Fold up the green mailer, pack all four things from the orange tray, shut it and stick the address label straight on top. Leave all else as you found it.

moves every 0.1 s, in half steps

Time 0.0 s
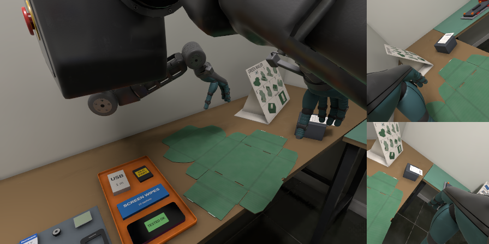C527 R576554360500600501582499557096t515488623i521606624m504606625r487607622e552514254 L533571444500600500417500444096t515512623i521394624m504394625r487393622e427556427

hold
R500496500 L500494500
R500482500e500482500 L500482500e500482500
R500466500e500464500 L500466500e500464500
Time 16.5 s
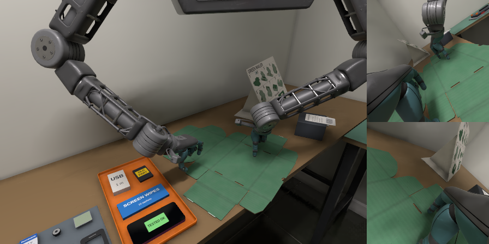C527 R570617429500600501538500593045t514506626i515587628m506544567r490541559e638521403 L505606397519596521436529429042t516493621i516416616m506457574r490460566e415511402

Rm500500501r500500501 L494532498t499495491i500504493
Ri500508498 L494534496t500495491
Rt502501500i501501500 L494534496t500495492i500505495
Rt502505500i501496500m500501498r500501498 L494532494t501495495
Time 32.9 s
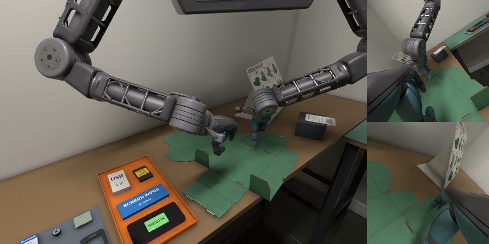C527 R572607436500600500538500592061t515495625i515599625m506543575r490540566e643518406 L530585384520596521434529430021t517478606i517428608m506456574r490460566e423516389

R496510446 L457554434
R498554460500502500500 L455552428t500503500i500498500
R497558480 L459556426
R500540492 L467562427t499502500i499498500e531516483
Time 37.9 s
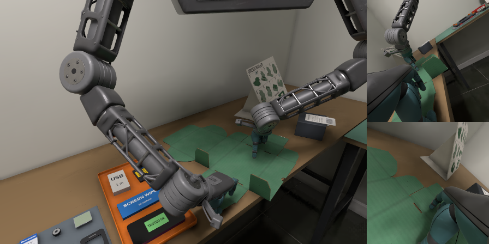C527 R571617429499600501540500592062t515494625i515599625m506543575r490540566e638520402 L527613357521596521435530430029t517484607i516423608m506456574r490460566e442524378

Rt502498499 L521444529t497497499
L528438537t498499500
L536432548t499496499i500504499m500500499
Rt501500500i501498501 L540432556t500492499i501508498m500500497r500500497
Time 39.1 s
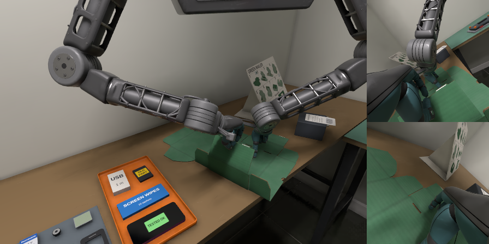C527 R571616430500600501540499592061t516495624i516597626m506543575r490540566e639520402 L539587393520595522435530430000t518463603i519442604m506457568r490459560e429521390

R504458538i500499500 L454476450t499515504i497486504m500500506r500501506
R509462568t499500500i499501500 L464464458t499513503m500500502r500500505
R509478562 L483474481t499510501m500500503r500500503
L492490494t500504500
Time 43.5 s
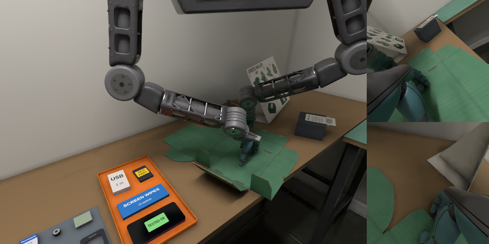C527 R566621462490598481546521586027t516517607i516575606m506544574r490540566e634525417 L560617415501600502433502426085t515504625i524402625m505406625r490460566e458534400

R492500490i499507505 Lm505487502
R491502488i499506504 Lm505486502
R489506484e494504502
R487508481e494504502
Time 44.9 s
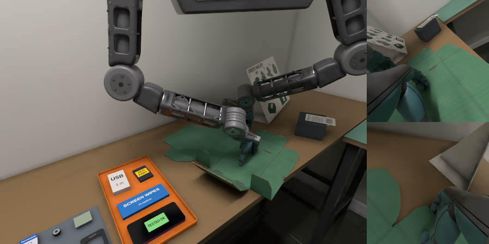C527 R563618459490598481546522586031t516517607i516583610m506544574r490540566e634526416 L559617415501600502433502426085t515504624i524403625m507404625r490460566e458534399

R491462480i501490498
R479454469i501489497
R468452457i501488496 Lt501500500
R456460442i502488496 Lm503487501
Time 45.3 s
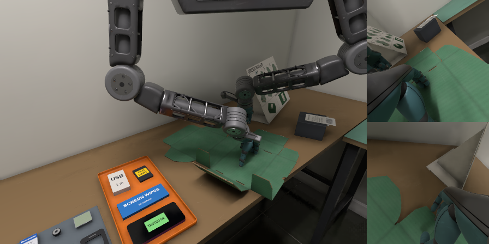C527 R561610457490598481546521586030t516517607i515581609m506544574r490540566e635525414 L560617415501600501433502426088t514505625i524403625m508400624r490460566e458534400

R449472436i502490498e477508479 Lt501499500m503488501
R447492434494498502500i501492500e469512481 Lm502488501
R452502446494500504500i500497501e467512483 Lm502490501
R460514454484500509500i500500501 Lm502492501
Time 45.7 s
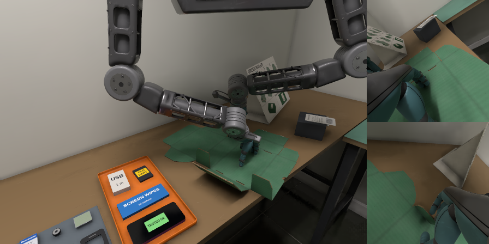C527 R549605444488597478545525586025t516517607i517570606m506544574r490540566e629527410 L559617415501600501433502426088t514503624i524403625m507398625r490460566e458534400

R464526460473500513500i499502501 Lt502501500m502493502
R471540469469500515500i499503501
R477550475473500515500i499504501 Lm502494502
R487546483482500511500i499504501
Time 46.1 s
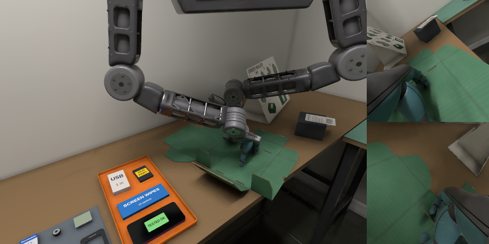C527 R542613436479589460542545579026t516517607i517573607m506544574r490540566e625529409 L560617415501600502433502426088t516504624i524403625m507399625r490460566e458534400

R494530494490500506500i499504500 Lm501495502
R506482504504500498500i499503500
R514442511516500491500e518494495 Lm501495502
R521432519520500489500i499502501e524492499 Lt500499500m502496501
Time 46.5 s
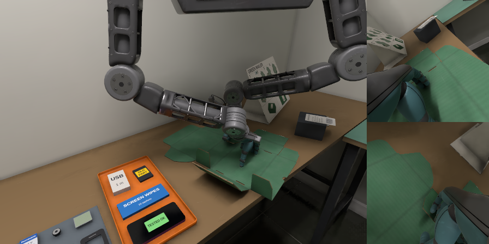C527 R542610436480590462542543580028t516517607i516577607m506544574r490540566e626528409 L560617415501600502432502426088t516504624i524403625m506400625r490460566e458534400

R527446527518500489500
R529456529516500491500 Lt499499500m502497502
R533460523516500491500i500499499 Lt499499500
R552466494512500495500 Lm501498502
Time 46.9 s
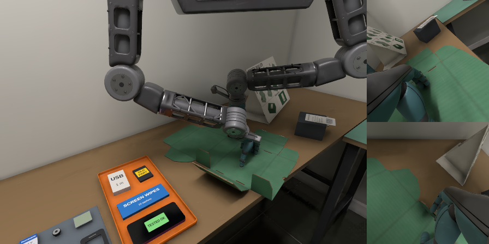C527 R548600442486595474545530584029t516517607i516578608m506544574r490540566e630526409 L560617415501600502432502426088t516504624i524403625m506400625r490460566e458534400

R574474461506498496500 Lm501498502
R594486448 Lm501499502
R604498458502500498500e588434498
R609508469e586430510 Lm502500502
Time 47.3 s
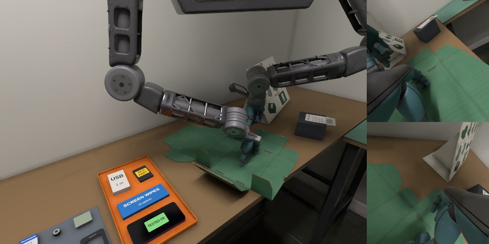C527 R566597433488596477545526586028t516517607i516577607m506544574r490540566e647515406 L560617415501600502432502426088t515504624i524403625m506400625r490460566e458534400

R609514471502500498500e578428513
R609520471502500498500e567430515
R609526473504500498500e557434516 Lm501500503
R605538476e543444516 Lm501501503
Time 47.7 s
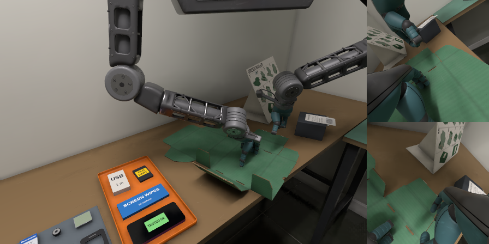C527 R589601427489597479545524586028t516517607i516577607m506544574r490540566e661501409 L560617415501600502432502426088t515504624i524403625m506401625r490460566e458534400

R599550480502500498500e527460513
R581570485e508488504 Lt499498501
R560582491e492512496 Lm502501503
R528570493502502500500e482526491 Lm502501503
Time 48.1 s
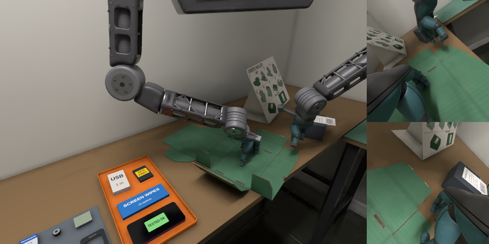C527 R606615424489597479545523586028t516517607i516577607m506544574r490540566e664497410 L560617415501600502432502426087t515504625i524403625m506401625r490460566e458534400

R506546494
R492522490 Lt500499500
R489508486
R487502483i500500501
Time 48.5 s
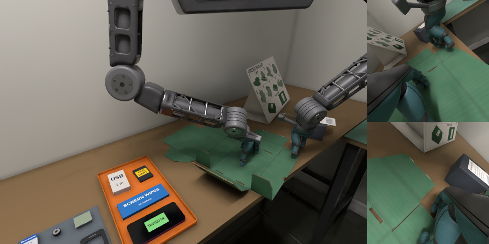C527 R606621423489597481545522586028t516517607i516577607m506544574r490540566e661501408 L560617415501600502432502426086t515504625i524403625m506402625r490460566e458534400

R485502483
R491502488
Lt500499499m501501502
hold
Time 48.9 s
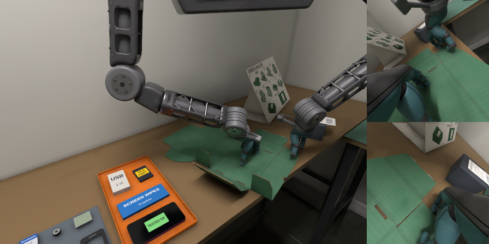C527 R605621421490598481546521586029t516517607i516579607m506544574r490540566e660501407 L560617415501600502432502426086t515503625i524403625m506403625r490460566e458534400

R494504492i500497501
hold
R492500492
R492494490496498502500i501496501 Lt500500501m501500503
R490488490
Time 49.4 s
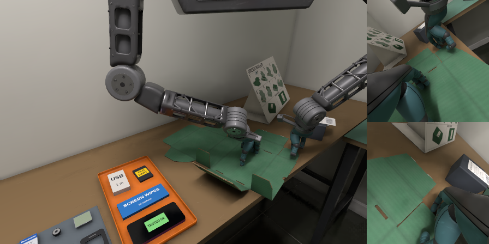C527 R605620421490598481545522586030t516517607i516580609m506544574r490540566e660501407 L561617415501600502432502426085t515503624i524403625m506403625r490460566e458534400

R491478488 Lt500501501
R487468485i501493499
R483460481i501492498 Lm502499502
R473454471i502491498
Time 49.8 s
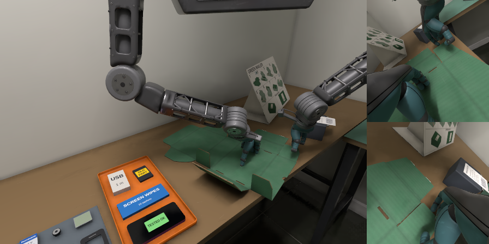C527 R604615421490598480545522586030t516517607i515581609m506544574r490540566e662498408 L561617415501600502432502426085t515503625i524403625m506404625r490460566e458534400

R464450458i502490497 Lm502498502
R452458448i502490497 Lt501500499
R441470437i502490498 Lm501496503
R437490431i501492500
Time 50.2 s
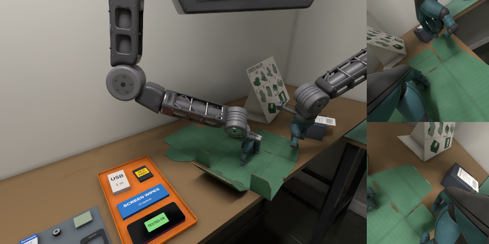C527 R597604413490598481546522586026t516517607i517572603m506544574r490540566e662497404 L561617415501600502432502426085t515504624i524403625m506405625r490460566e458534400

R441508435492498504500i500497503e471528471 Lm501495503
R454522448482498509500i499503505e478524491
R464530462471500515500i499505504
R469540469469500515500i499505502
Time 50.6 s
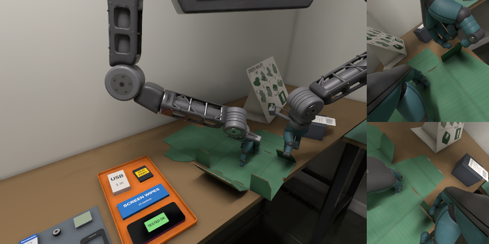C527 R586608401484594470543534584025t516517607i517571607m506544574r490540566e658502400 L560617415501600502432502426086t515504624i524403625m506402625r490460566e458534400

R475548473471500513500i499505501
R483546481480500511500i499504501
R494528494490500506500i499503500
R504480504504500498500
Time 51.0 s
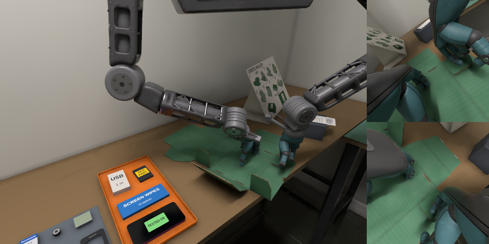C527 R582616397477587457540548578027t516517607i516575607m506544574r490540566e655505401 L560617415501600502432502426086t515504624i524403625m506403625r490460566e458533400

R510442510516500491500i499503501
R519432519520500489500
R527446525518500491500 Lm501498502
R529456529518500491500i500499499
